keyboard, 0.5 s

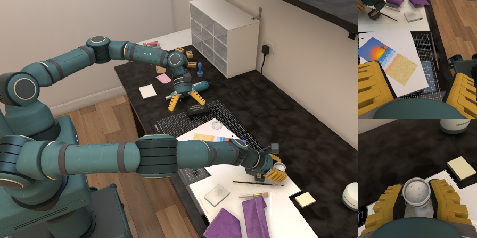R 269 824 636, 80 60 6, 8 0 -100, 36. L -33 718 864, 13 65 -75, -99 0 -17, 85. Camera 1631, -6 66 75, 100 9 0

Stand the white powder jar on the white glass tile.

R> d1 f17 s1 x4 L> x1
